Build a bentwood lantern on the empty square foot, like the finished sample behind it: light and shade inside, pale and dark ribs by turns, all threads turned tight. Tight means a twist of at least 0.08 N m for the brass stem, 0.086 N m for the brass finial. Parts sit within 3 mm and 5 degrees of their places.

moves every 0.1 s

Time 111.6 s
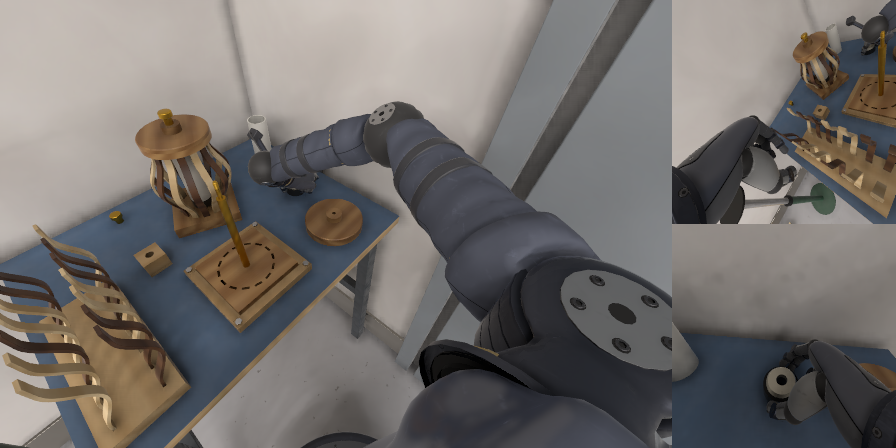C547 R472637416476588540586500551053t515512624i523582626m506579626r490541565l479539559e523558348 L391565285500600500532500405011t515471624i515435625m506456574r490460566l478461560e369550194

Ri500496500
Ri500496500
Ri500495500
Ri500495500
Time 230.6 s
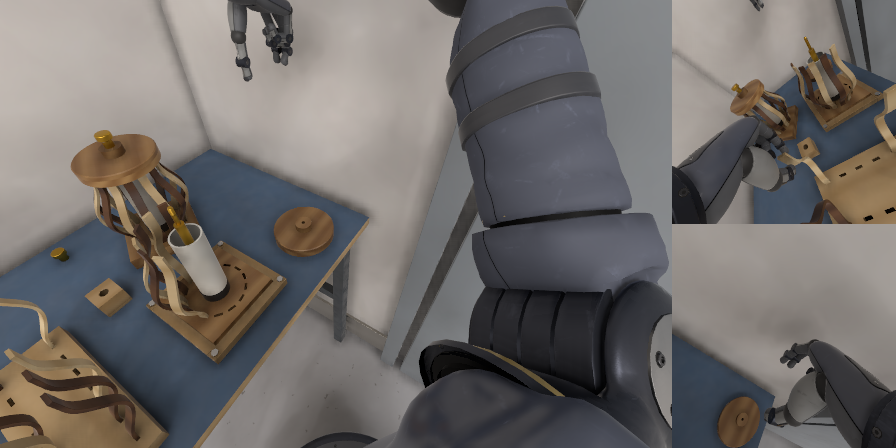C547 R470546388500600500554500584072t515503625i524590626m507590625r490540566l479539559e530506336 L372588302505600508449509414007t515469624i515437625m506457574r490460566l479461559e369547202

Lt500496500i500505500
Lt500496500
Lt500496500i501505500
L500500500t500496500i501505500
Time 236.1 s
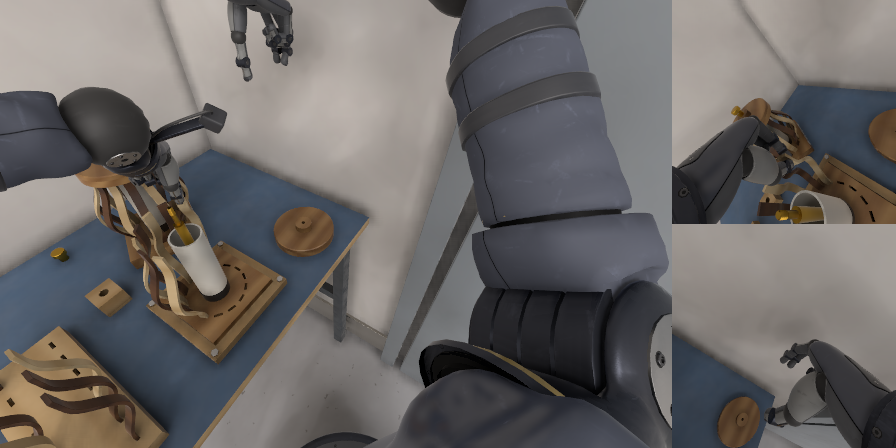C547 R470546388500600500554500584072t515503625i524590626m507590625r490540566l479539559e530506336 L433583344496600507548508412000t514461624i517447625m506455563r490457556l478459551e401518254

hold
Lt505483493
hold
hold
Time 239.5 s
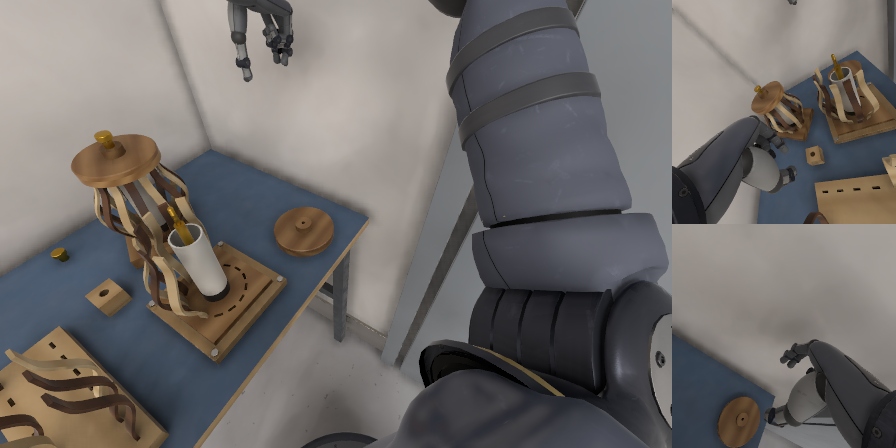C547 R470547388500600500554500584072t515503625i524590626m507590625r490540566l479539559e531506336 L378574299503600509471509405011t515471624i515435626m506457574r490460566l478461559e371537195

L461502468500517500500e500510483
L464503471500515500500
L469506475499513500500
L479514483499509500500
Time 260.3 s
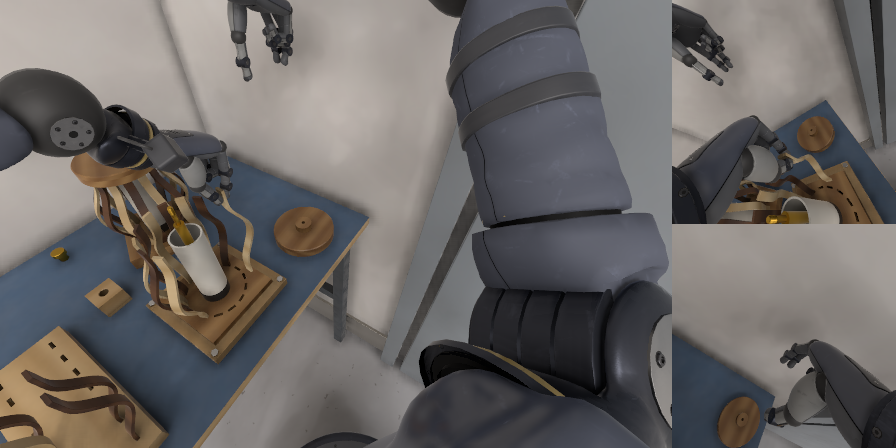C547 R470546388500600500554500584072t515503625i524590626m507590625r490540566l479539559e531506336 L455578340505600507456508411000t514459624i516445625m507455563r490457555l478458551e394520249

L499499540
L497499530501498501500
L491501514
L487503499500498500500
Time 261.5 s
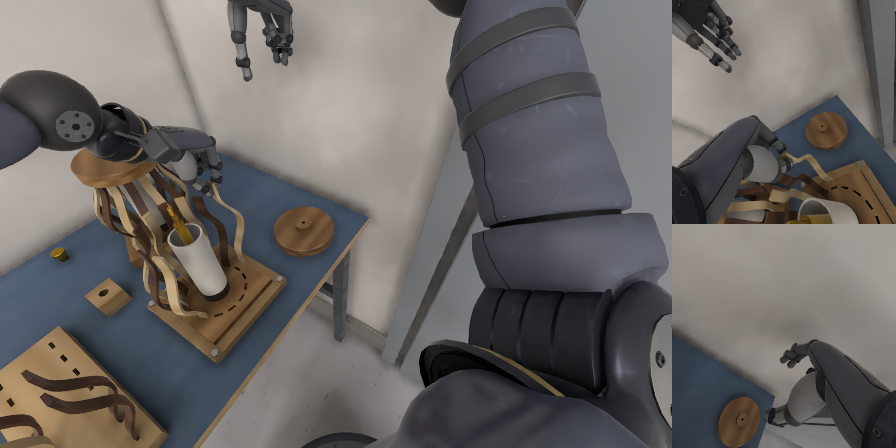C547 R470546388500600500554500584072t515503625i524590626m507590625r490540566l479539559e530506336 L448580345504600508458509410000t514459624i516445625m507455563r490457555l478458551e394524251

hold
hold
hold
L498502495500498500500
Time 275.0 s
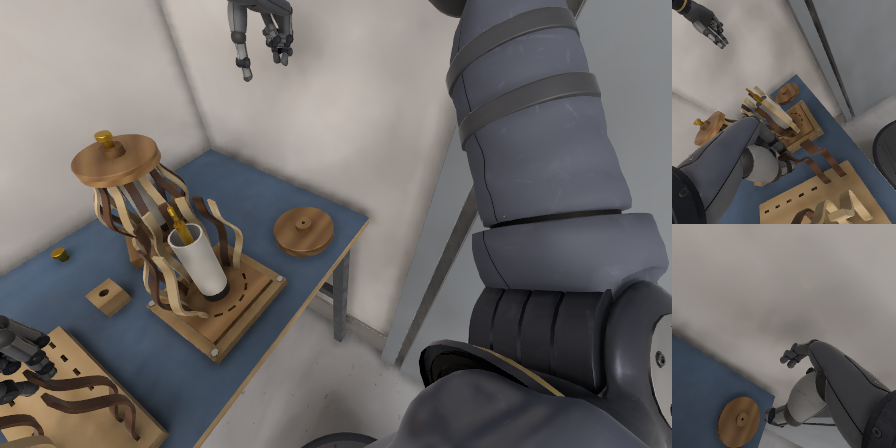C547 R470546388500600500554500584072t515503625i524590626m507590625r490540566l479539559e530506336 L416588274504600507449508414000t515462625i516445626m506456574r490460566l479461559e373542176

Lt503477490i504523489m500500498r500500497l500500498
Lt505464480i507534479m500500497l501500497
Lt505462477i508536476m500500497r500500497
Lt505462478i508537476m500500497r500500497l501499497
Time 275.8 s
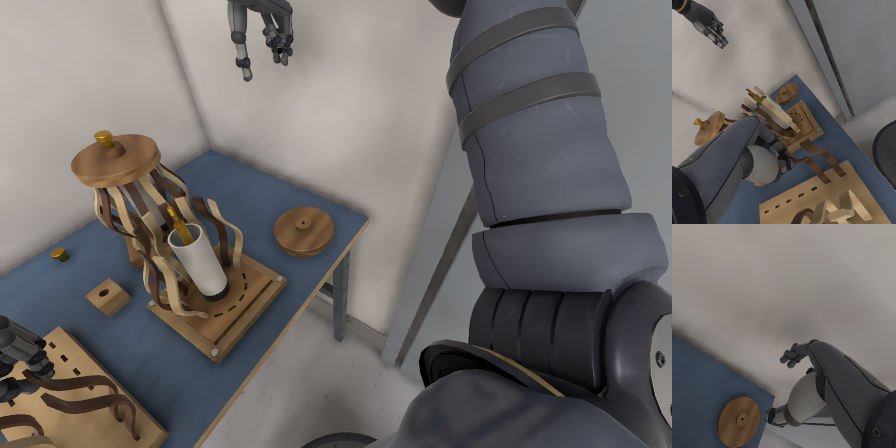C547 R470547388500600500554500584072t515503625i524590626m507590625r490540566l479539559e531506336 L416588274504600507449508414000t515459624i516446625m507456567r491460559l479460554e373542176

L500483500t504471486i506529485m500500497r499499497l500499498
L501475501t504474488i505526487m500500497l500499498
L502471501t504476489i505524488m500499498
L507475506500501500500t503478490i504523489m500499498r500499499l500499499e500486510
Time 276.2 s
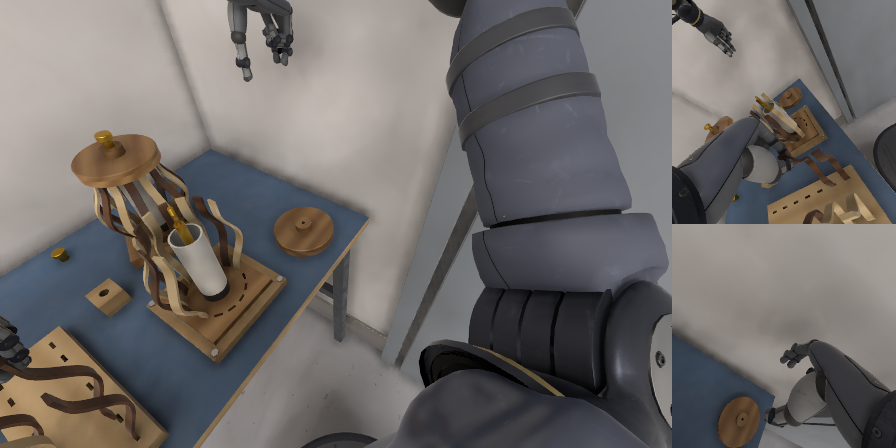C547 R470546388500600500554500584072t515503625i524590626m507590625r490540566l479539559e530506336 L417577275504600508449509414000t515460624i516446626m507456564r490459557l479459552e373539177

L515482515500502500500t503479491i504522490e498482522
L524491525500504500500t503480492r500498499e496481535
L531497532500505500500i503521491e497481546
L533501535500505500500i503520491e500483551
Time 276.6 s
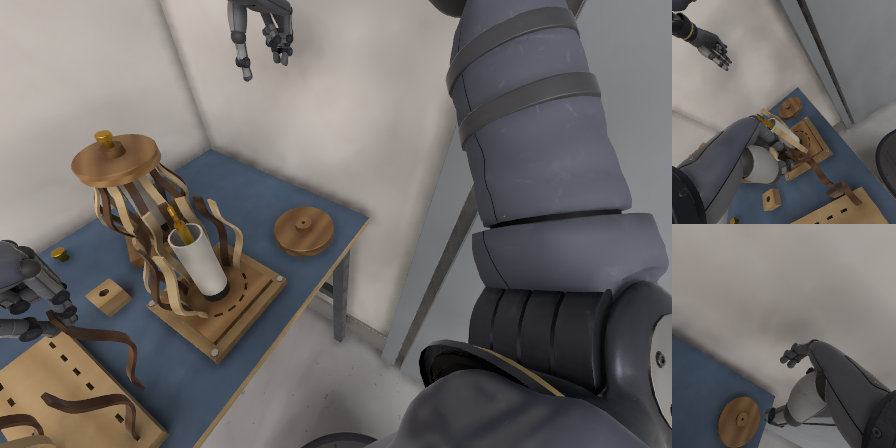C547 R470546388500600500554500584072t515503625i524590626m507590625r490540566l479539559e531506336 L428574286505600507444508418000t514460624i517446626m507455563r490458556l478458551e372531192

L533501537500506500500t503480492e503485553
L532501538501506499500e506488553
L530502539501506499500t504481492e509491552
L528502540501506500500i504519492e512495551
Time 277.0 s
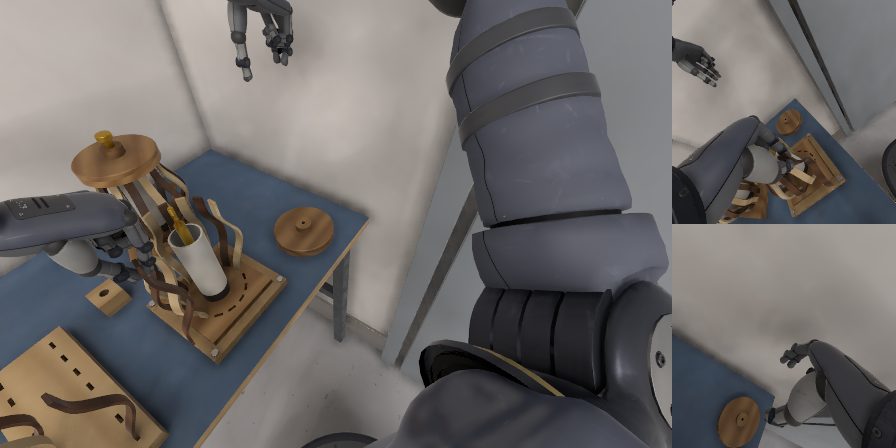C547 R470546388500600500554500584072t515503625i524590626m507590625r490540566l479539559e531506336 L442575303506600506436508423000t514460624i516446626m507455563r490457556l478458551e375525215

L526502542501506500500e515499550
L524502543501505500500t504481493e517502548
L522503544500505500500e519504546
L520504544501505500500e521507544
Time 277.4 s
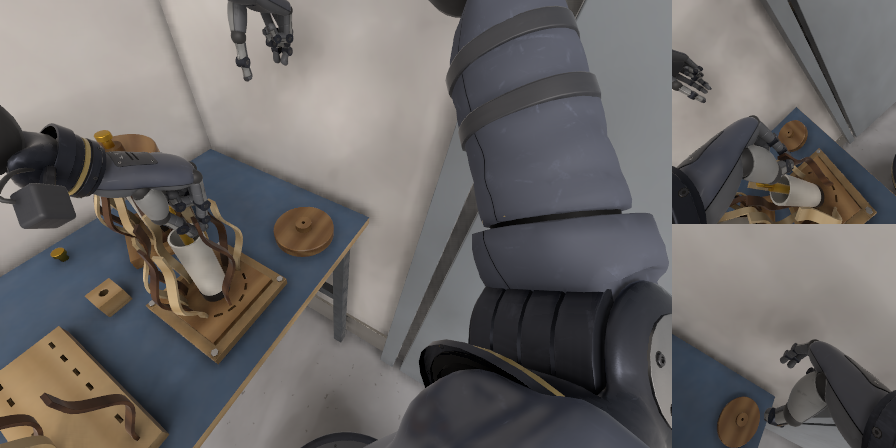C547 R470546388500600500554500584072t515503625i524590626m507590625r490540566l479539559e530506336 L453576322506600505430508429000t515460624i516446626m507455563r490457556l478458551e383526237

L518504543501505500500e522511541
L517503541501505500500e523512538
L516502537501504500500e523511533
L510502529501503500500e519510525
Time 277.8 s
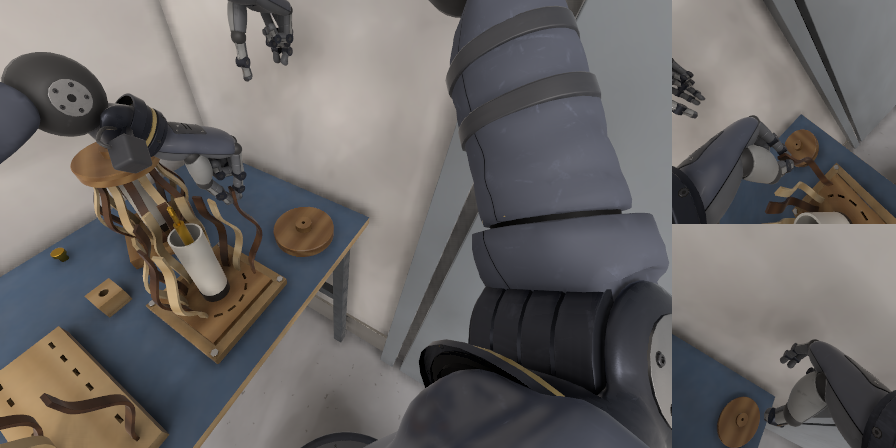C547 R470546388500600500554500584072t515503625i524590626m507590625r490540566l479539559e530506336 L460577339506600505425508434000t515460624i516446626m507455563r490457556l478458551e394530254

L501503518501503500500e510510514
L492504506501503500500e500508503
L486505496
L484504491
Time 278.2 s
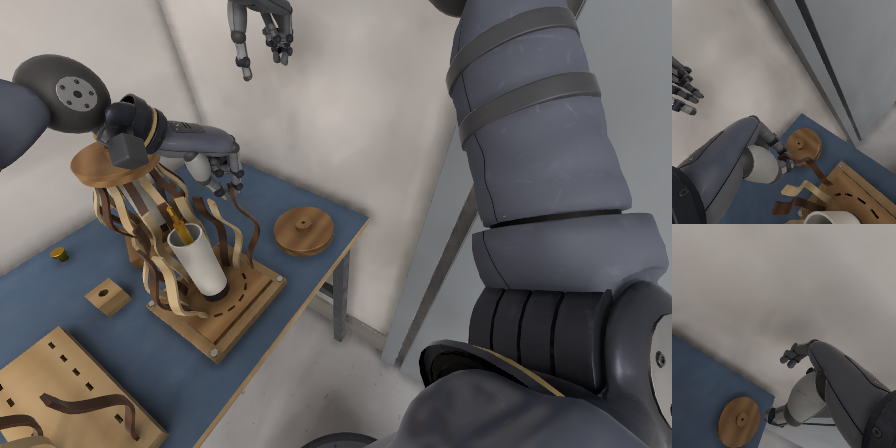C547 R470546388500600500554500584072t515503625i524590626m507590625r490540566l479539559e530506336 L456579341507600506423509437000t515460624i516446626m507455563r490457556l478458551e395534256

L488503492
L493502495
hold
hold
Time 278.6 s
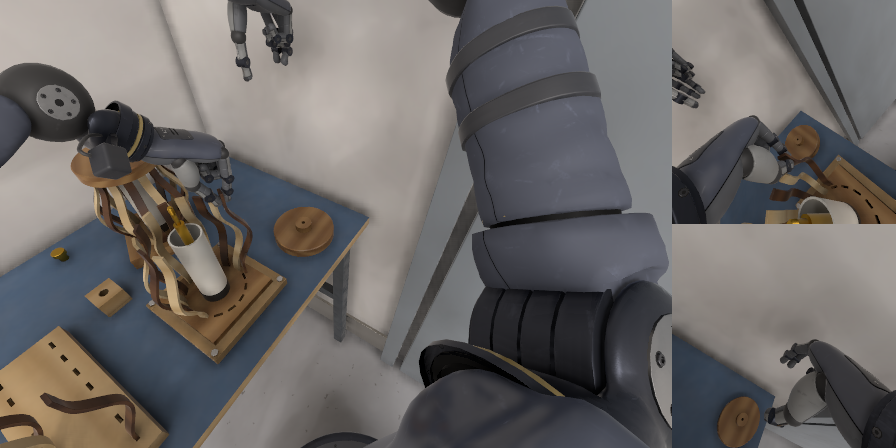C547 R470546388500600500554500584072t515503625i524590626m507590625r490540566l479539559e530506336 L454580339507600506423509437000t515460624i516446626m507455563r490457556l478458551e392535254

hold
hold
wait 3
L499502498
L498504496
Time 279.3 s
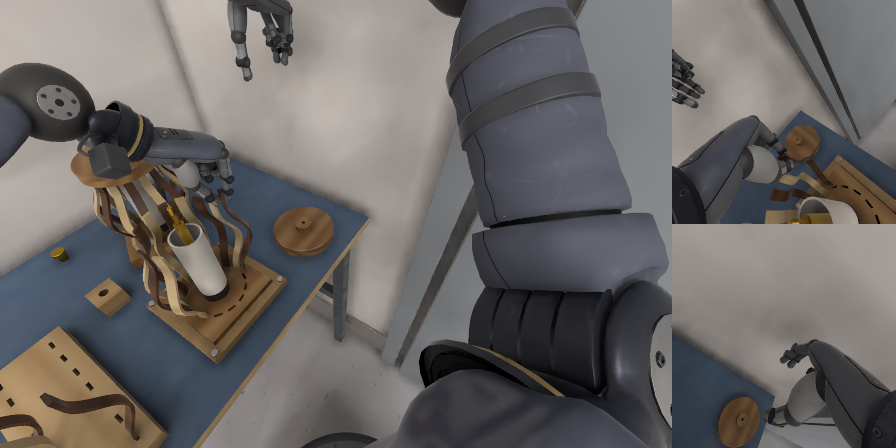C547 R470546388500600500554500584072t515503625i524590626m507590625r490540566l479539559e530506336 L454580339507600506423509437000t515460624i516446626m507455563r490457556l478458551e392535254

L498504495
L498503496
L499503498
L500504500
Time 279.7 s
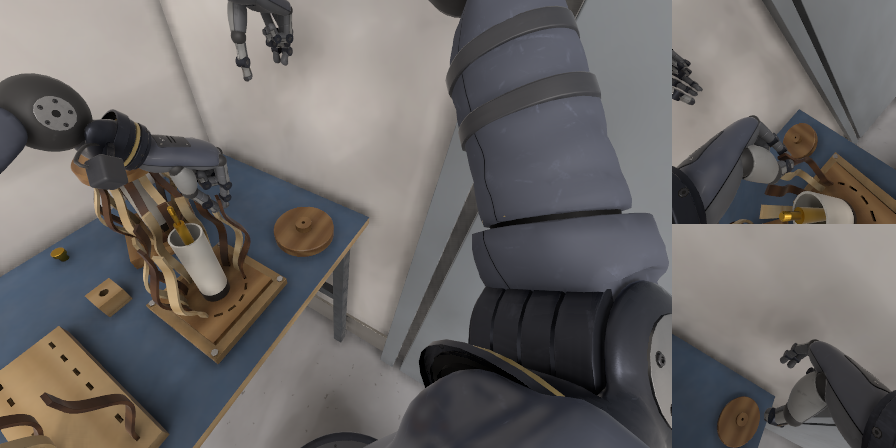C547 R470546388500600500554500584072t515503625i524590626m507590625r490540566l479539559e530506336 L453582337507600506423509436000t515460624i516446626m507455563r490457556l478458551e390536252

L501505500
L501506500
hold
hold
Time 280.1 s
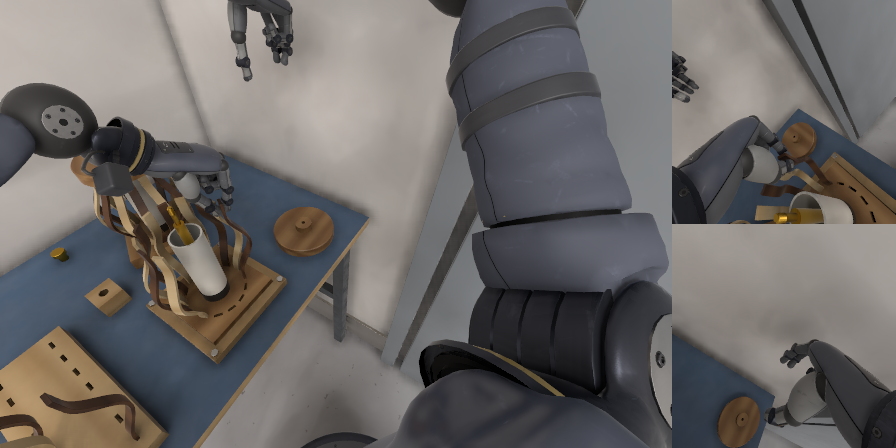C547 R470546388500600500554500584072t515503625i524590626m507590625r490540566l479539559e530506336 L453584337507600506423509436000t515460624i516446626m507455563r490457556l478458551e390537253

hold
L498504499
L496508499
L496510500
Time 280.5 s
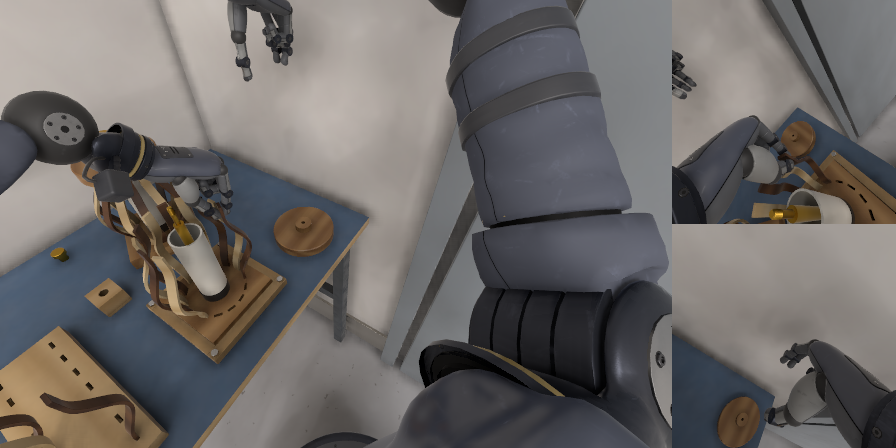C547 R470546388500600500554500584072t515503625i524590626m507590625r490540566l479539559e530506336 L452586337507600506423509437000t515460624i516446626m507455563r490457556l478458551e390538252

L498509500
L500506500e500500500
Le501498501
hold
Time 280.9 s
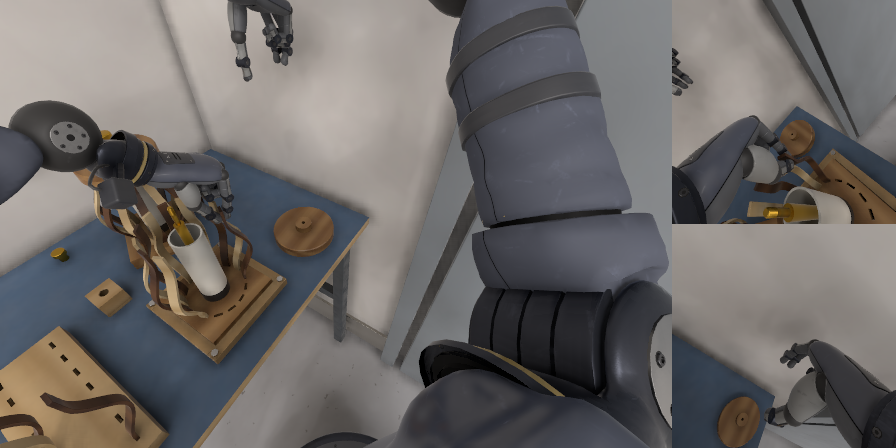C547 R470546388500600500554500584072t515503625i524590626m507590625r490540566l479539559e530506336 L452588337507600506423509437000t515460624i516446626m507455563r490457556l478458551e390539252

hold
Lt504485495i503514494
Lt501495498i501505498
Lt500501500i500499500
Lt499502500i499498500
Lt500503500i499497500
L500498500t500504500i499496500
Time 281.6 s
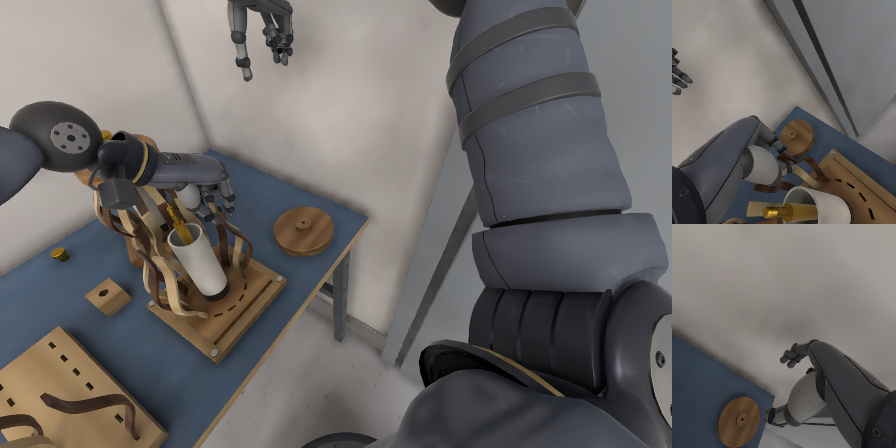C547 R470546388500600500554500584072t515503625i524590626m507590625r490540566l479539559e530506336 L452588337507600506423509437000t514463625i516444626m507455563r490457556l478458551e390539252

L500487500t500510500i498490500m500501505r500500503l500501501
L499476499t501508500i499492500m500501504r500501504l501502505
L498472495m500501508r500502507l500501504
L496473489m500500504r500501504l500501503e496485490
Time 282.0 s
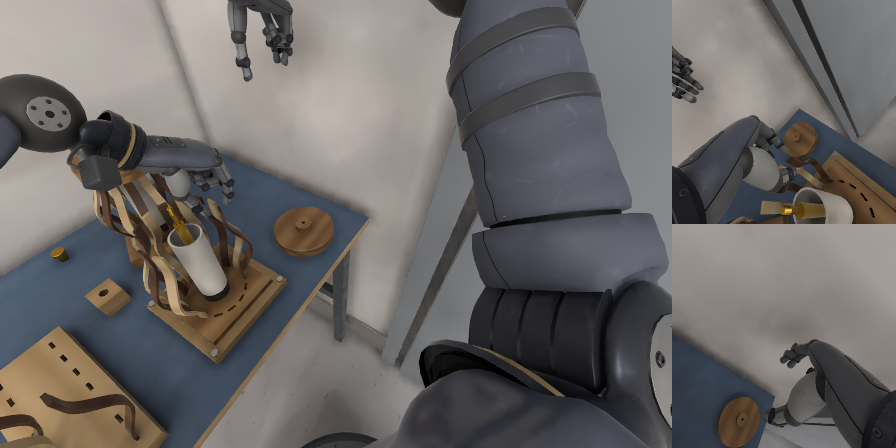C547 R470546388500600500554500584072t515503625i524590626m507590625r490540566l479539559e530506336 L451580336507600506423509436011t515472625i515435626m507456568r490459561l479460555e389536251

L491481476500498500500m500499504r500499503l500500502e488484478
L485491463500496500500m500500502r500500502e479488464
L479496455500495500500m499501503r500500502l500500502e476492456
L477497453500494500500m499500502e477495452
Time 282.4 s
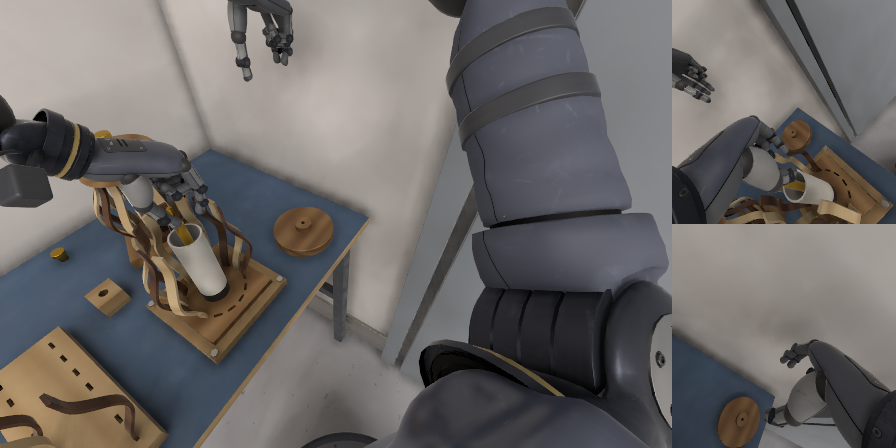C547 R470546388500600500554500584072t515503625i524590626m507590625r490540566l479539559e530506336 L445574322506600507427509433011t515472625i515434626m507457572r490459564l478460557e382530237

L476498453499494500500m500500502r500501501l500500502e479498449
L475498454499494500500r500501501e483499448
L474498455499494500500m500500501r500501501l501500501e486502446
L473499455500494500500e490506446
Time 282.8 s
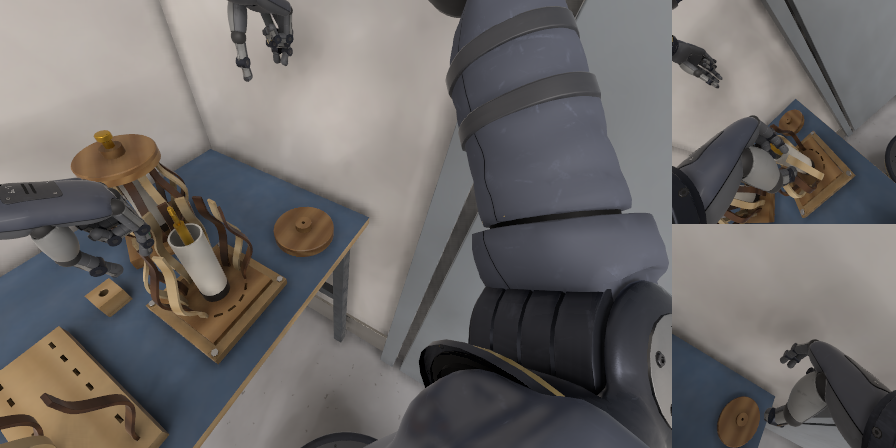C547 R470546388500600500554500584072t515503625i524590626m507590625r490540566l479539559e530506336 L434574302505600507433509426011t515472625i515434626m506457574r490460565l478460559e374530214

L472500454499494500500e493509444
L471501454499494500500e497513443
L472501455499495500500e501515444
L473502456499495500500
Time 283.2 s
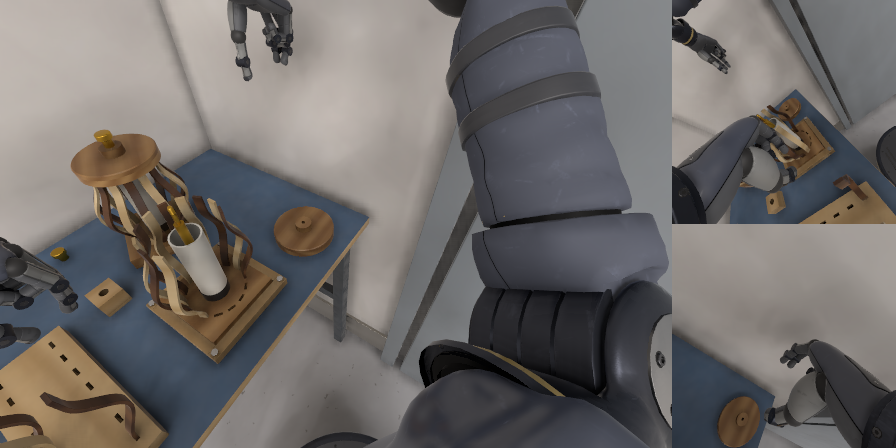C547 R470546388500600500554500584072t515503625i524590626m507590625r490540566l479539559e531506336 L422574282505600508440509420012t515472625i515434626m506457574r490460566l479460559e372535188

L473502456499495500500
L473501457499495500500
L475502461499495500500
L478506467499496500500
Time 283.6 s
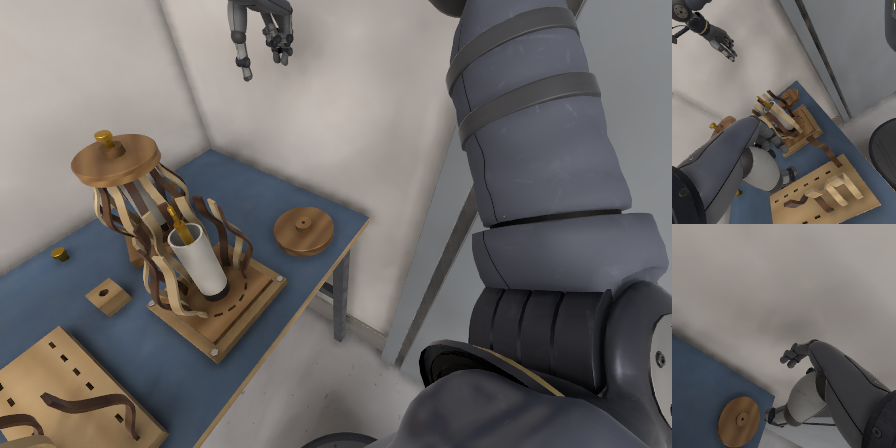C547 R470546388500600500554500584072t515503625i524590626m507590625r490540566l479539559e531506336 L410575264504600508447509416012t515472625i515434626m506457574r490460566l479460559e377545165

L485514477499498500500
L492521487499499500500
L496523495
L499521499
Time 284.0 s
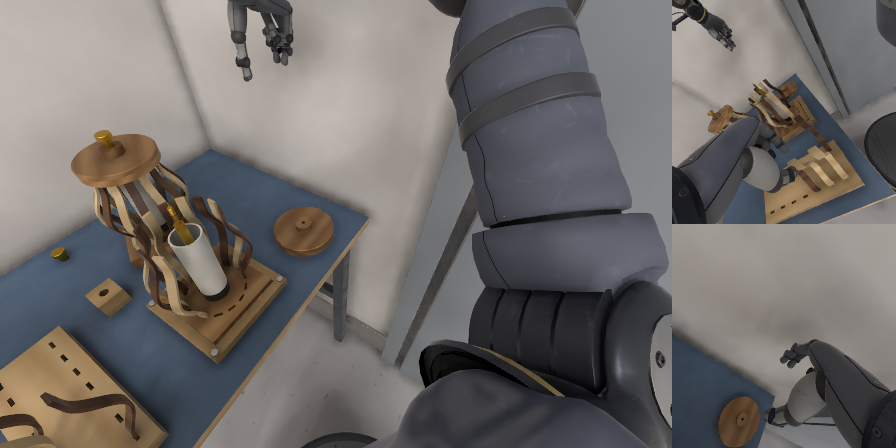C547 R470546388500600500554500584072t515503625i524590626m507590625r490540566l479539559e530506336 L406583257504600508449509414012t515472625i515434626m506457574r490460566l479460559e381550157

L500516500
L500512500
L500506500
hold
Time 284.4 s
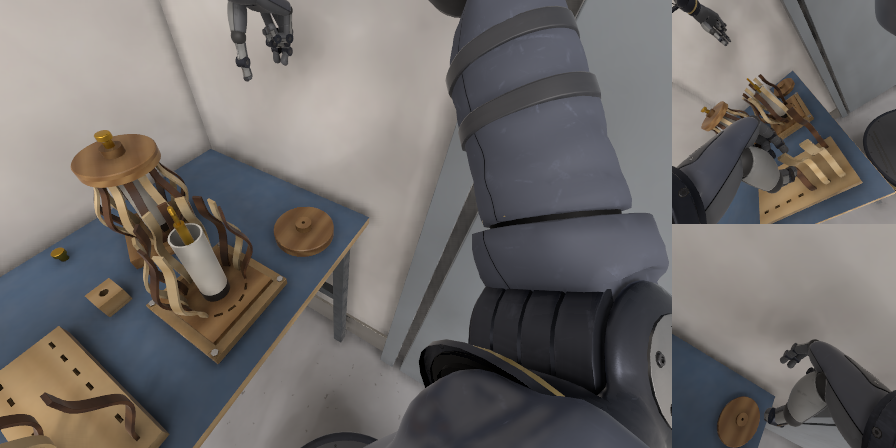C547 R470546388500600500554500584072t515503625i524590626m507590625r490540566l479539559e530506336 L406588257504600507449509414012t515472625i515434626m506457574r490460566l479460559e382551156

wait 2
Lt500495500i501506500
hold
Lt500495500i501507500
Lt499495500i500507500
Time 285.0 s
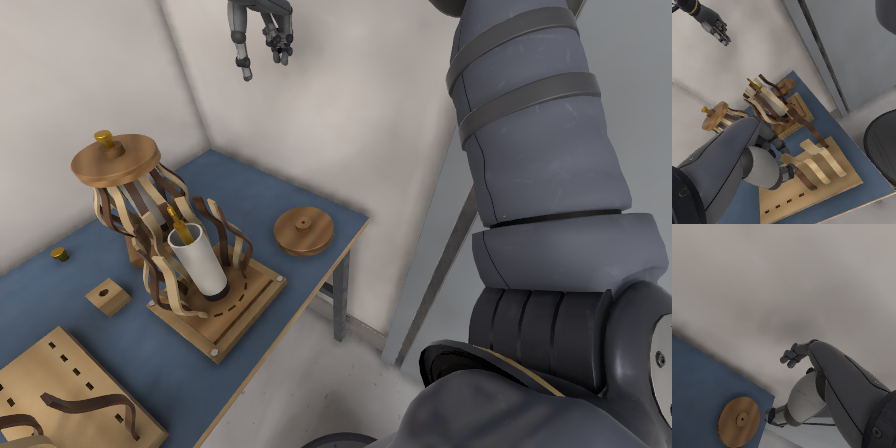C547 R470546388500600500554500584072t515503625i524590626m507590625r490540566l479539559e530506336 L406588257504600507449509414004t515468625i516440626m506457574r490460566l479460559e382551156

Lt499495500i500506500
Lt500495500i501507499
Lt501495500i501505499
Lt501493498i501508498
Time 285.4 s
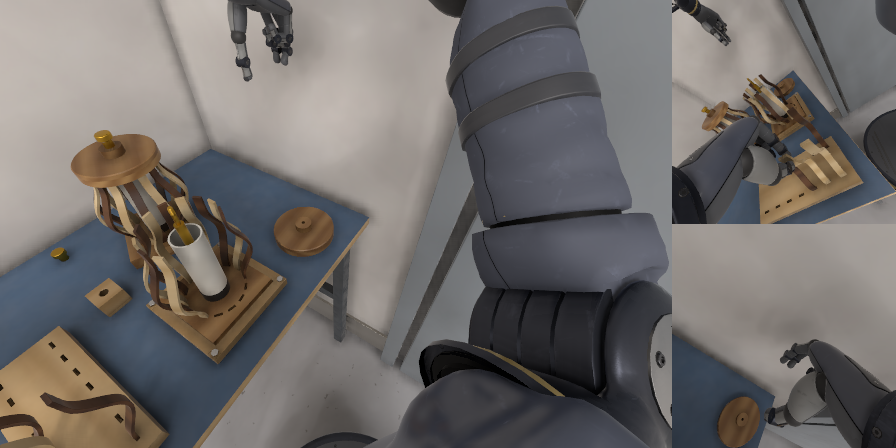C547 R470546388500600500554500584072t515503625i524590626m507590625r490540566l479539559e530506336 L406588257504600507449509414000t515463625i517446626m506457574r490460566l479460559e382551156

Lt503478491i504522490m500500497r500499498l500500498
Lt504466482i507535479r500500497
Lt505462478i508538475m500500497r500500497l501500497
L501498500t505466481i508534478m500500497r500500497
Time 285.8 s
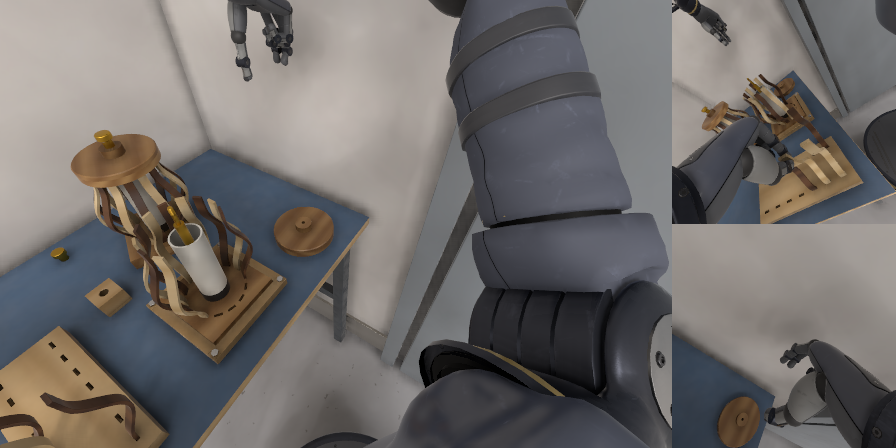C547 R470546388500600500554500584072t515503625i524590626m507590625r490540566l479539559e531506336 L406588257504600507449509414000t515461624i517448626m506457571r490460563l479460557e382551156

L501489500t504471485i506530483m500500497r500500497l501499498
L500478500t503474488i505527486m500500497r500500497l500500498
L501472501t503476490i505524488m500500497r500500497l500500498
L503472505t503478491i504523489m500500497l500500498
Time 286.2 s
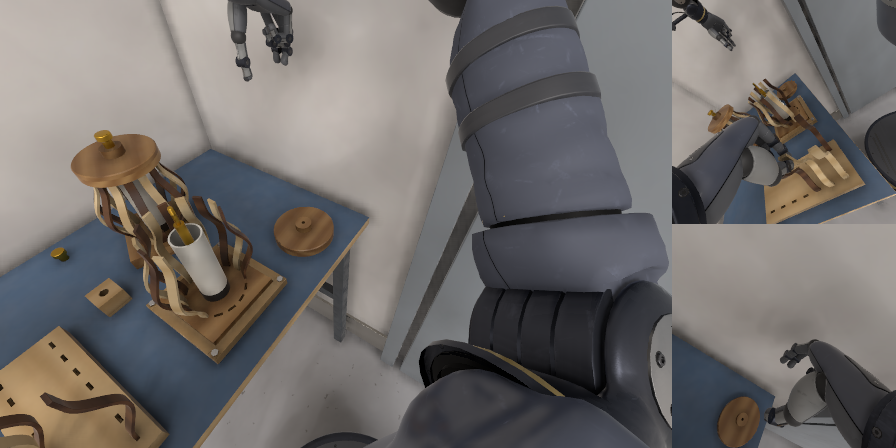C547 R470546388500600500554500584072t515503625i524590626m507590625r490540566l479539559e530506336 L406580257504600508449509414000t515461624i517448626m506456567r490460560l479460554e381549157

L510477515500502500500t503479492i504522490m500500497r500499497l500499498
L518483525500504499500t503480492i504520490m500500497l500499498e486481531
L524490534499506500500t503481492i503520491m500499498e484475540
L528494539500507500500i504519491m500499498r499499499l500499499
